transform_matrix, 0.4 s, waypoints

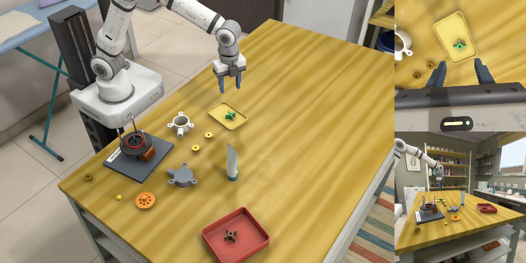R 574 154 157, 1 0 -100, 52 86 0, 53. Camera 1236 -738 1025, -49 52 -70, 77 63 -7
matrix: -0.856 0.517 0.010 0.574 0.517 0.856 -0.001 0.154 -0.009 0.004 -1.000 0.157; gripper: 0.053

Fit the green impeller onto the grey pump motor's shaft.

matrix: -0.856 0.517 0.010 0.574 0.517 0.856 -0.001 0.154 -0.009 0.004 -1.000 0.054
